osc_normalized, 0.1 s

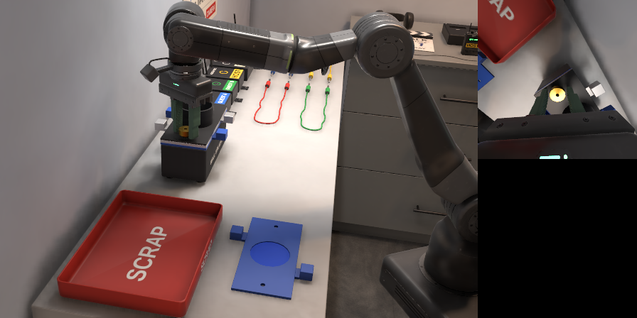R 336 567 969, -1 -1 -100, 88 47 -1, 37. Base. Camera -682 848 1483, 81 -32 -48, -35 -94 5

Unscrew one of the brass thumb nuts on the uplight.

[0.000, 0.000, -0.005, 0.010, -0.014, -0.009, 1.00, 0.000, 0.000, 0.000]
